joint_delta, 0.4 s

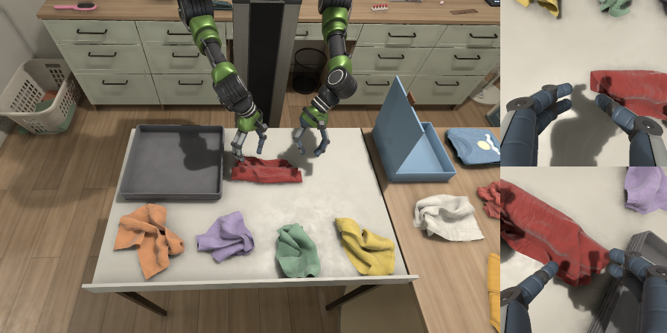R joints -20 -16 100 29 -74 60, 406 -70 85, 48 0 -88, 53 -80 29, 65, tips 0 -42 146, 12 41 146, -12 40 147. L joints -4 -23 105 45 -61 63, 411 134 101, 51 -1 -86, -6 -100 -3, 29, tips 0 24 145, 12 -23 147, -12 -23 147. Torso joints 801. Base. Camera 979 -115 868, -55 5 -83, 4 100 3

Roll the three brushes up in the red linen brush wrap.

R481609417463317433501t500500500i500500500m500500500 L581549497485369543501t500500500i500500500m500499500
